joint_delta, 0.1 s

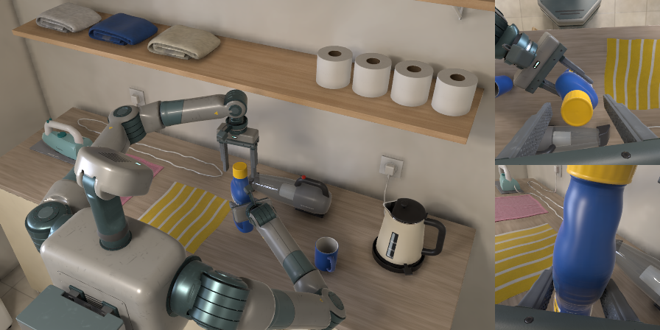R joints 41 23 -55 104 -146 49 15, 684 60 164, 57 65 -51, 75 -66 -1, 59. L joints 93 17 -84 80 -88 97 -111, 676 52 323, 0 -1 -100, -11 99 -1, 89. Torso joints 858. Camera -456 -631 1402, 68 39 -63, 47 -88 -4

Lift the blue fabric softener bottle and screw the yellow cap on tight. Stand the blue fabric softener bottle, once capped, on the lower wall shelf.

R500501501503499502501490 L512498506496509511501500
